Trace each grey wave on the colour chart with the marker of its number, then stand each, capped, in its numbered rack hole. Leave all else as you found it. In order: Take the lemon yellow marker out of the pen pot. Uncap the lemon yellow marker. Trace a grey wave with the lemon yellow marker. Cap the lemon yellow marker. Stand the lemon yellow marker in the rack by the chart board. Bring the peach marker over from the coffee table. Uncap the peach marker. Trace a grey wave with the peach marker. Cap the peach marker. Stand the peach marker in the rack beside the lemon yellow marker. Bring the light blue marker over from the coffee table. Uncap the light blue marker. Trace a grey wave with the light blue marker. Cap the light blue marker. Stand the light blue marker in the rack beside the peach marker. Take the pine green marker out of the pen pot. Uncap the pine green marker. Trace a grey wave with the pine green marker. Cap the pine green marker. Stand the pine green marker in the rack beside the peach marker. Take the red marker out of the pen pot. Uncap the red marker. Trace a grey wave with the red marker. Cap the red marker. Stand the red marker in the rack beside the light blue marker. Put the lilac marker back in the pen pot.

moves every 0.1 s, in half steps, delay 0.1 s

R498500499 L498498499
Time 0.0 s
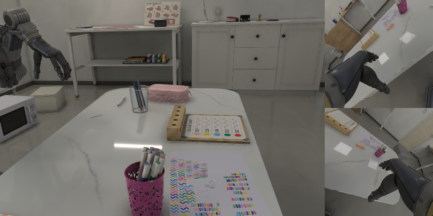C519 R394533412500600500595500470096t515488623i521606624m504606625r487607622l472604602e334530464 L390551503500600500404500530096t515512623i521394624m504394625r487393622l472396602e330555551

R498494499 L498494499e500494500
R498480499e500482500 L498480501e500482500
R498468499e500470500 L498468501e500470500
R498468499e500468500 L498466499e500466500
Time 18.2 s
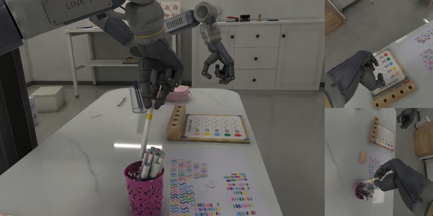C519 R488541394485596476551528581004t515536624i523554625m506555625r490542557l478542551e422507343 L536555480460589478409465524014t517473606i518433607m506456574r490460567l479461560e471528534

R523448556519518495500t501509497i499496499r500501499e532496510 L461444485453514502500
R529466571529524492500e522516515 L462432483453514502500
R531478579532528490500t501508498m500496499 L462426483455512501500
R531482581534532489500t501507498 L465428484457512501500
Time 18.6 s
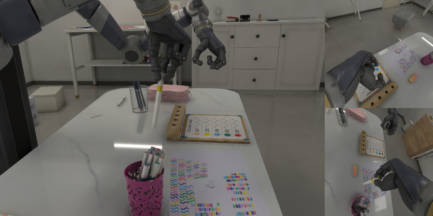C519 R493532406487599491562516577003t515537624i523554625m506554625r490543556l478542551e429505345 L528543475457578455412475542014t517473606i518433607m506456574r490460567l479461560e464533536

R532484583536532489500t501506498 L472442489466510503500
R531484581536532489500t501508497e509540527 L481460492478508502500
R529484581534532489500t501509497i499495498m500496497e509538529 L488478495488504501500
R530484583534532489500t501511497m500495497e513542534
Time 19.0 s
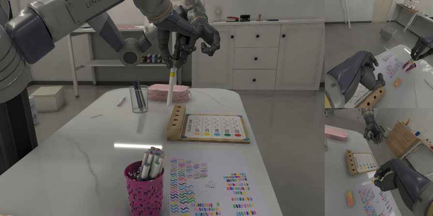C519 R502528427497597523581489558003t515536624i523554625m506554626r490543556l478542551e431514350 L522529472452564440416488553014t517473606i518433607m506456574r490460567l479461560e462536535

R530486583536532489500t501510497i499494498 L498498501
R528486584536532489500
R527486582535532491500
R526486578533530491500
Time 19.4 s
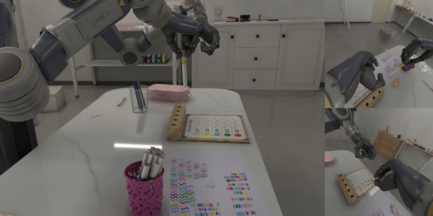C519 R509524447513587547590470531003t515536624i524554625m506554625r490543556l478542551e434524360 L522529472452563439416488554014t517473606i518433607m506456574r490460567l479461560e462536535

R522488562527524491500
R513492542519518493500
R506496521t501508497i499496498m500497498
Rt501506498m500497499
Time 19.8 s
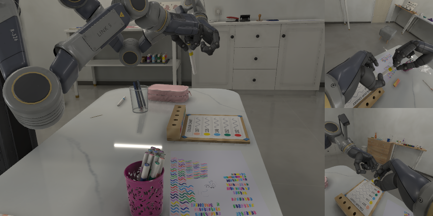C519 R514522459525577558592462511003t515536624i524554625m506554625r490543556l478542551e436534372 L522529472452563439416488554014t517473606i518433607m506456574r490460567l479461560e462536535

hold
hold
hold
hold
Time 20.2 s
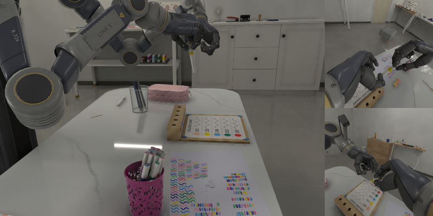C519 R514522460526577558592462510003t515536624i524554625m506554625r490543556l478542551e437534373 L522529472452563439416488553014t517473606i518433607m506456574r490460567l479461560e462536535

hold
hold
hold
L498498499
L497498497
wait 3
L495504497501498502500
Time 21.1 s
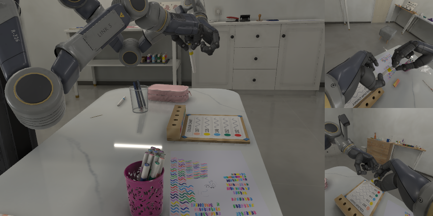C519 R514522460526577558592462510003t515536624i524554625m506554625r490543556l478542551e436534373 L522529471452563439416488553014t517473606i518433607m506456574r490460567l479461560e462536535

L488508495501496504500
L483514492502494506500
L482516488502494508500
L482518486
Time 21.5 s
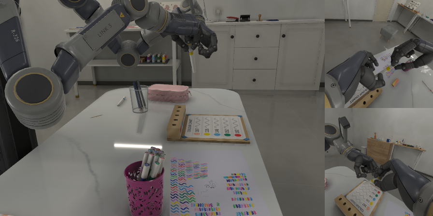C519 R514522460526577558592462510003t515536624i524554625m506554625r490543556l478542551e437534373 L520531470452562438415485551014t517473606i518433607m506456574r490460567l479461560e460538535

L483516484
L488512487
L492506492
L495502495
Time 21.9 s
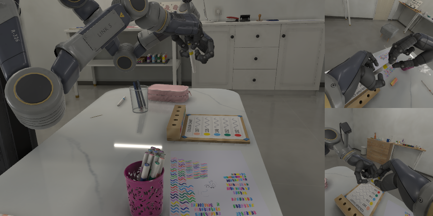C519 R514522460526577558592462510003t515536624i524554625m506554625r490543556l478542551e437534373 L517535467451561438415483550014t517473606i518433607m506456574r490460567l479461560e457540533

hold
hold
Lt500496500i500504500
Lt500495500
Li500505500
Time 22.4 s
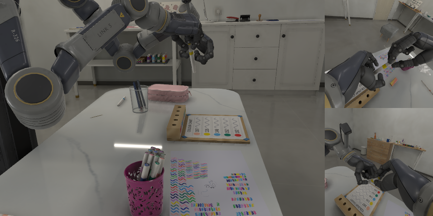C519 R514522460526577558592462510003t515536624i524554625m506554625r490543556l478542551e437534373 L516535467451561438415483550013t517473606i518434607m506456574r490460567l479461560e457541533

Li500505500
Lt500498500i501505500
Li501505500
Lt500497500i500505500
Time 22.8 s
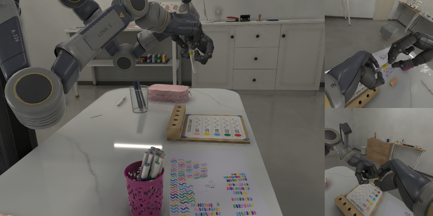C519 R514522460526577558592462510003t515536624i524554625m506554625r490543556l478542551e437534373 L517535467451561438415483550005t517468606i518440608m506456574r490460567l479461560e457541533

Lt500497500i500505500
Lt500500499i500501499
Lt501497497i501503497m500500498r500500498l500500498
Lt501494496i501506496m500500497r500500497l501500497
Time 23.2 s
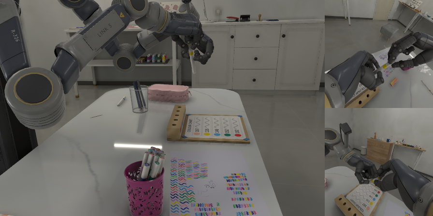C519 R514522460526577558592462510003t515536624i524554625m506554625r490543556l478542551e437534373 L517535467451561438415483550002t517467607i518443609m506456574r490460567l479461560e457541533

Lt501493497m500500497r500500497
Lt500493497i501507497m500500497r500500497l501499497
Li501507497m500500497r500500497
Lm500500497r500500497l501499498
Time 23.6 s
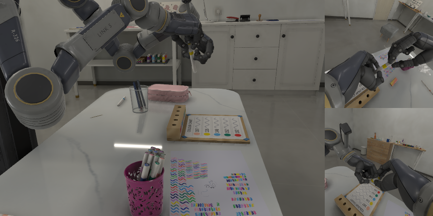C519 R514522460526577558592462510003t515536624i524554625m506554625r490543556l478542551e437534373 L517535467451561438415483550001t518466606i519444607m506456571r490460563l479461557e457541533

Lt501493497m500500497r500500497l500500498
hold
Li502508496m500500497r500499497l500500498
hold
Rt501505499i499497499m500498499 Li501507496m500500497r500499498l500499498
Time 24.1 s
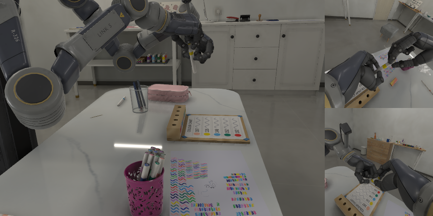C519 R514522460526577558592462510003t515536624i524554625m506554625r490543556l478542551e437534373 L517535467451561438415483550000t518466606i519444608m506456567r490460559l479460553e457541533

Rt500502500i500499500m500499500 Lt500495498i500506497m500499498r500499498
Rt500499500i500501500m500501500 Li500505497m500499498
Rt500498500i500502500m500502500 Lt500496498i501505498r499499499l500499499
Rt500497500i500503500m500504500 Lr499499499
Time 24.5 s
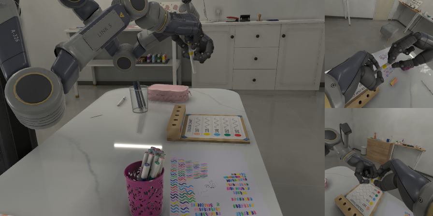C519 R514522459526577558592462510005t515535625i524554625m506555626r490543556l478542551e437534373 L517535467451561438415483550001t518466606i519444608m506455563r490459557l478459551e457541533

Rt500496500i500504500m500505500 Lr499498499
Rt500494500i500508500m500509500r500498504l500499501 Li501505497
Rt500496500i500507500m500507500r500499503l501498505 Lr500499500
Rt500498500m500504500r500498507l500499504
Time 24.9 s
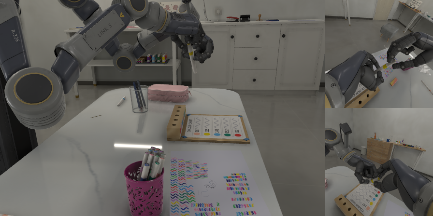C519 R514522460526577558592462510015t515531624i524559625m506561626r490543557l478541551e437534373 L517535467451561438415483550001t517466606i519444608m506455563r489457556l478458551e457541533

Rr500500504l500499503 Lt501497499i501504498m500500501r500500501l500500501
R498498499t500497500i500504501m500503500r500500504l500500502e501496496
R496490493t500491500i500510500m500509500r500500502e502494491
R492480486r500500502l501500502e501490487 Lt500496498l501500500
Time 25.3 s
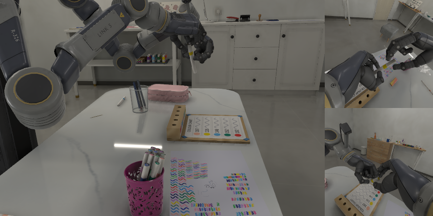C519 R514522459526577558592462510022t515528624i524565625m506565626r490541563l478540556e437534373 L517535467451561438415483550002t518466607i519444608m506455564r490457557l478458551e457541533

R488468476r500500502e501486481
R486460471r500500502l500500502e500482477
R487464474r500499501l500500502e501484481
R489474482r500499501e500488485
